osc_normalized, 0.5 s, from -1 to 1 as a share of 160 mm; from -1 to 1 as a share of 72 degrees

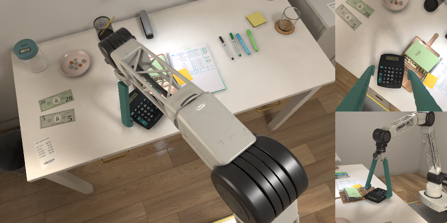R 868 240 41, 0 -7 -100, 53 -84 6, 167. Camera 373 283 1081, 38 -12 -92, -32 -95 -1

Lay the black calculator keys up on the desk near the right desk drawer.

[0.003, 0.003, -0.081, 0.004, 0.004, 0.000, -0.39]
